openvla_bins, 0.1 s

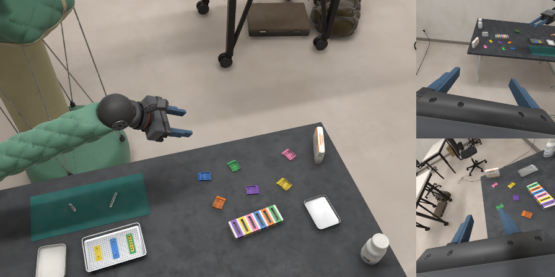R -66 -42 1161, 74 10 67, 28 86 -43, 56. L 111 -539 1441, 23 97 -7, -97 23 -2, 110. Camera 1135, 0 -61 -79

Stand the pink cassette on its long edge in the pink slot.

147 131 135 125 127 124 131 128 128 128 128 128 128 255
